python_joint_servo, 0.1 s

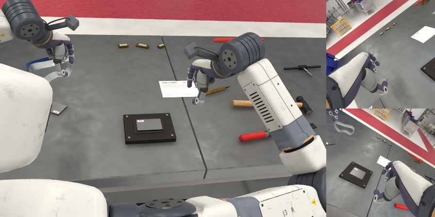R joints 42 74 -12 114 81 -86 33, 490 -374 196, 0 19 -98, 100 0 0, 36, tips 15 12 116, 15 81 114, 6 43 74, -10 40 66, -21 39 60. L joints 103 17 -91 80 -102 66 -120, 644 -35 182, -6 -18 -98, -98 18 3, 36, tips 15 -12 116, 15 -81 114, 6 -44 75, -10 -40 66, -21 -39 59. Torso joints 638. Base. Camera -102 -153 668, 74 -18 -65, -16 -98 10
right.servo_j([0.738, 1.295, -0.214, 1.991, 1.408, -1.506, 0.574])
right.gripper.move(0.036)
right.move_thumb(0.015, 0.012, 0.116)
right.move_index(0.015, 0.081, 0.114)
right.move_middle(0.006, 0.043, 0.074)
right.move_ring(-0.010, 0.040, 0.066)
right.move_little(-0.021, 0.039, 0.060)
left.servo_j([1.798, 0.305, -1.595, 1.392, -1.780, 1.150, -2.087])
left.gripper.move(0.036)
left.move_thumb(0.015, -0.012, 0.116)
left.move_index(0.015, -0.081, 0.114)
left.move_middle(0.006, -0.044, 0.075)
left.move_ring(-0.010, -0.040, 0.066)
left.move_little(-0.021, -0.039, 0.059)
torso.move(0.638)
base.move(0.000, 0.000, 0.000)

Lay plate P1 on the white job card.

right.servo_j([0.672, 1.220, -0.236, 1.999, 1.364, -1.408, 0.639])
right.gripper.move(0.035)
right.move_thumb(0.015, 0.013, 0.113)
right.move_index(0.015, 0.080, 0.114)
right.move_middle(0.007, 0.044, 0.074)
left.servo_j([1.678, 0.411, -1.556, 1.396, -1.724, 1.003, -2.262])
left.gripper.move(0.035)
left.move_thumb(0.015, -0.013, 0.113)
left.move_index(0.015, -0.080, 0.114)
left.move_middle(0.007, -0.044, 0.075)
